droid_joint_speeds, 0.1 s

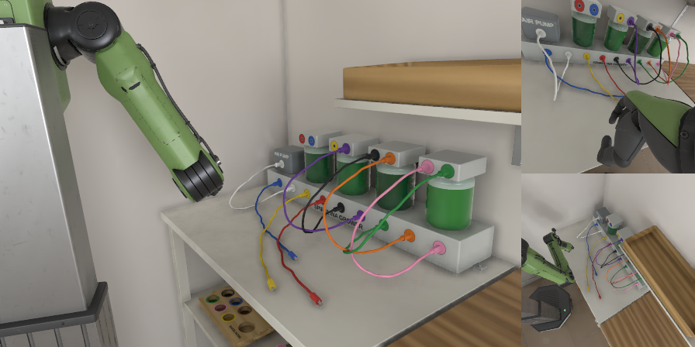R joints -17 29 128 -110 119, 318 -337 130, 25 14 -96, -26 -94 -21, 14, tips 17 27 106, 17 68 108, 6 44 74, -10 41 66. Torso joints 890. Base. Camera -797 -334 508, 95 -16 -28, -18 -98 -6

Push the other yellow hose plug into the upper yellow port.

[-0.32, 0.05, -0.26, -0.03, -0.30, 0.85, 0.000, 0.000, 0.000, 0.000, 0.000, 0.000, 0.000, 0.000, 0.000, 0.000, 0.000, 0.000, 0.000, 0.000, 0.000, 0.00]
